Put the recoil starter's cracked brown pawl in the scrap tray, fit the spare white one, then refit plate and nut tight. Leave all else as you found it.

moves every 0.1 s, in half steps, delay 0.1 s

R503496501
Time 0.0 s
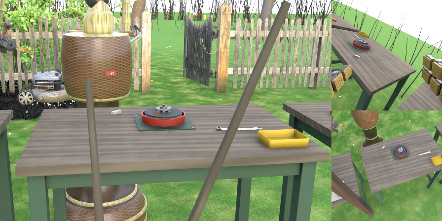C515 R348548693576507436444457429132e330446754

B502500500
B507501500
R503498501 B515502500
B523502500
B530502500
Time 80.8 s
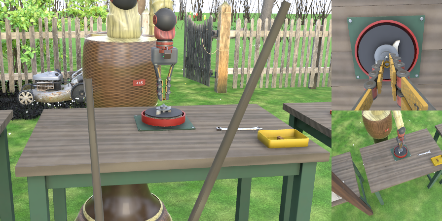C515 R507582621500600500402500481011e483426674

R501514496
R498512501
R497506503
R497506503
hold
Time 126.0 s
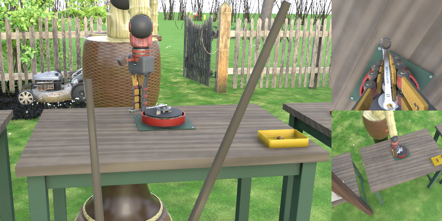C515 R486587602501600498437502578012e472429659

R476498570506562500500
R483498574506562500500
R493498578506562500500
R501498579508562500500
R510498579508562498500
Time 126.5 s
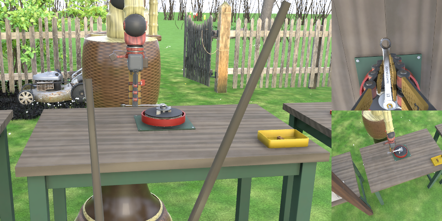C515 R480587617500600497491503600012e470424666

R518498578508562498500
R527498575508560498500
R535498573508560498500
R544498566507560496500
R551498562505558496500
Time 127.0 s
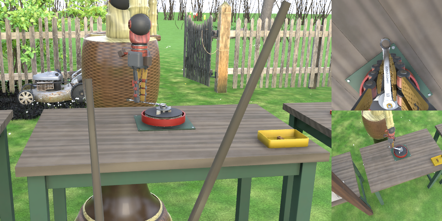C515 R483587633498600497548503588012e474420672

R559498555505558496500
R565498549505562494500
R571498541505564494500
R573498532503562495500
R568498523502554493500
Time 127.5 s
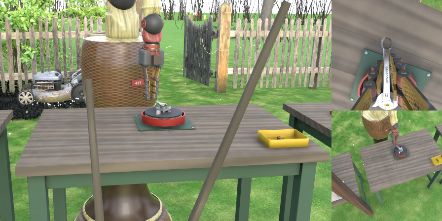C515 R494587644497600499587503549013e483419677

R559498515501546491500
R549498508502534493500
R542498506500524494500
R503498503500500500500
R506496505500498500500
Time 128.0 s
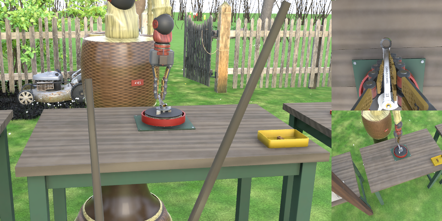C515 R502587646496600500599504516012e489420679

hold
hold
R508496506
hold
R506498505
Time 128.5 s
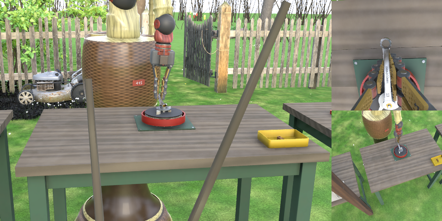C515 R502587646495600500598505517012e488420679

R503498503
hold
R501498502
R499496503
R498498501
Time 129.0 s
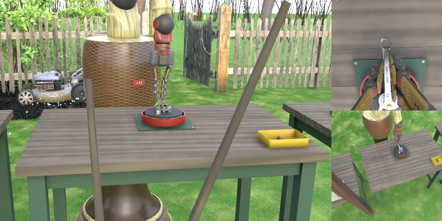C515 R502587646495600500598505517012e487420679

R494498500502494493500
R491498499501492489500
R490500501500494492500
R493498504
R493494511
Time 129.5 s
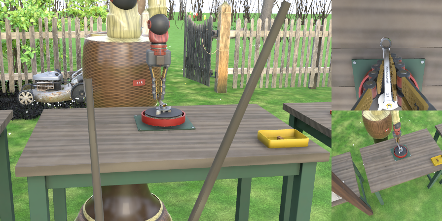C515 R500587646501600500598499521012e484419677

R492488515
R493472513498498501500
R503454503497494499500
R525442486490482495500
R549440464482468491500
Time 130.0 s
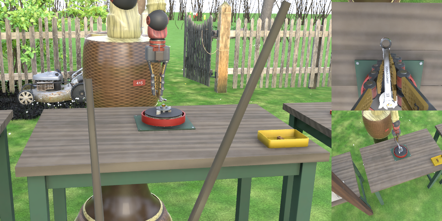C515 R500582648501600499597499523012e482415682

R575446445474454489500
R594454433470444490500
R603472428471438494500
R607488425475436499500
R607502425478436505500
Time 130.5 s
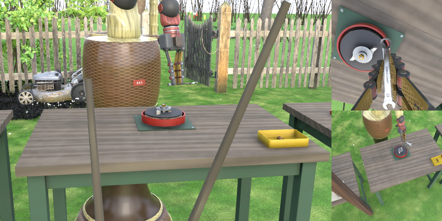C515 R521570634513597480578503563012e485411689

R607512425483436507500
R601526429491438513500
R597536434499440517500
R584546440508446520500
R574552448515452522500
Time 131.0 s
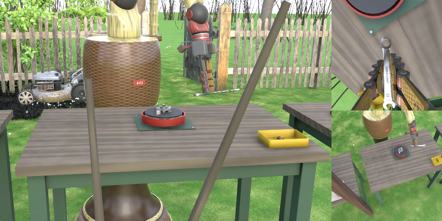C515 R550575614515597479529516594012e501424677

R564558455519458521500
R555564462520464517500
R540570473514472512500
R522570485508484506500
R506558494503494501500
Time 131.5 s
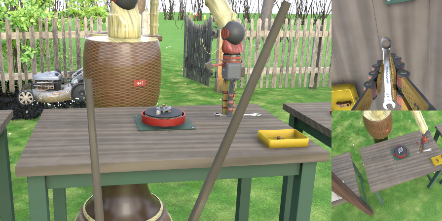C515 R567593602500600500490500600012e517451662

R497540499499498498500
R496522501
R496510501
R498504501499500498513
hold
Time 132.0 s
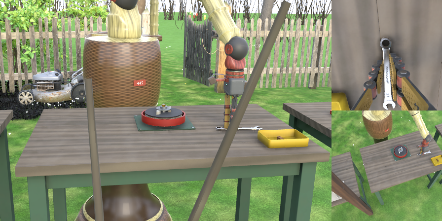C515 R569604601500600501487499599012e520461659

hold
hold
R496500501
hold
hold
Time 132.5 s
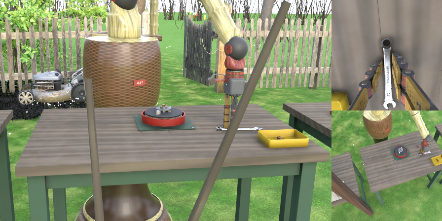C515 R569604601500600501486499599024e520461659

hold
hold
hold
R497494503
R495484504498500501500
R495460504494500495500
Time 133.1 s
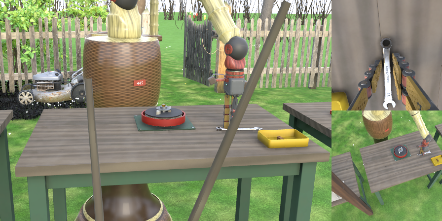C515 R569603601500600501486499599025e520461659

R494436506491502490535
R483412518486502488500
R472402530481500487500
R463400543481500485500
R458406553483500484500
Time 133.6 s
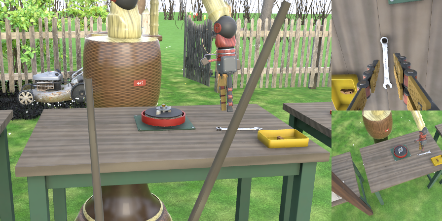C515 R565584606510599488488514598032e513440667

R457416551483500486500
R462426545486500490500
R471446534492500494500
R483466520494500495500
R492484507
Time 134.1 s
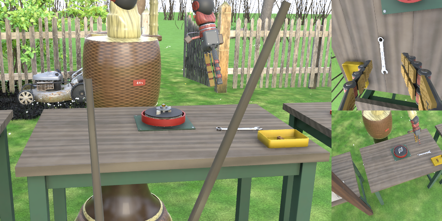C515 R555565618521594474490528595060e499418684

hold
hold
hold
hold
hold
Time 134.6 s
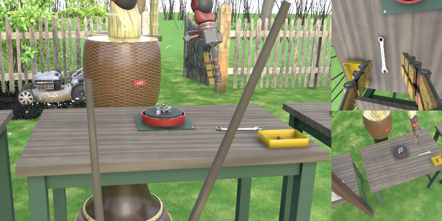C515 R555564618521594474490528595060e498416686

R494496502
R494496500
hold
hold
R496496501
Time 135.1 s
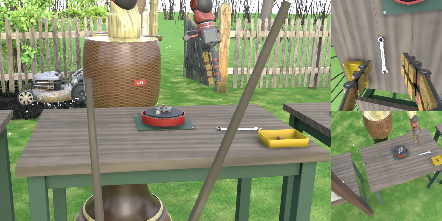C515 R554564618521594474490528595060e497416686

hold
hold
hold
hold
hold
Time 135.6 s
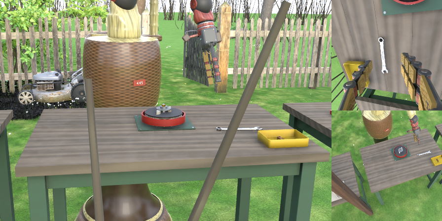C515 R554564618521594474490528595060e497416686

done
